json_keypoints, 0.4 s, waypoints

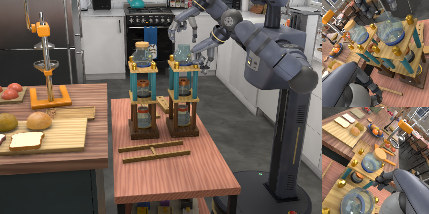R 499 132 402, 0 1 -100, 99 -15 0, 68, tips 15 5 125, 24 88 126, 6 88 126, -10 41 58, -22 41 53. L 468 320 322, 0 0 -100, -76 65 0, 0, tips 13 -39 125, 18 -50 125, 6 -43 73, -10 -40 65, -21 -39 59. Base. Camera 865 1621 699, -17 -92 -36, -98 18 0
{"right": {"points": [498.5, 131.0, 521.6, 455.5, 138.5, 401.5, 542.3, 125.1, 401.7], "thumb": [15.3, 4.9, 124.6], "index": [24.1, 87.8, 125.7], "middle": [6.3, 87.7, 125.9], "ring": [-10.2, 41.3, 58.4], "little": [-22.2, 41.1, 53.0]}, "left": {"points": [468.4, 320.4, 441.8, 460.4, 326.8, 321.8, 475.7, 313.9, 321.7], "thumb": [13.2, -38.7, 124.6], "index": [18.2, -49.6, 125.1], "middle": [6.1, -43.4, 73.0], "ring": [-9.8, -40.3, 65.3], "little": [-21.4, -39.2, 59.2]}, "base": [0.0, 0.0, 0.000]}

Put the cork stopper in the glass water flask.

{"right": {"points": [482.7, 44.3, 469.0, 436.6, 49.6, 349.0, 529.1, 39.7, 349.0], "thumb": [15.4, 2.6, 124.5], "index": [24.0, 89.8, 125.6], "middle": [6.3, 91.0, 125.8], "ring": [-10.2, 40.4, 64.1], "little": [-21.6, 39.6, 58.4]}, "left": {"points": [468.6, 319.4, 442.0, 460.6, 325.9, 322.0, 475.8, 313.0, 322.0], "thumb": [14.3, -41.6, 124.0], "index": [17.5, -52.3, 125.3], "middle": [6.1, -43.4, 72.9], "ring": [-9.9, -40.6, 64.8], "little": [-20.4, -39.3, 58.6]}}
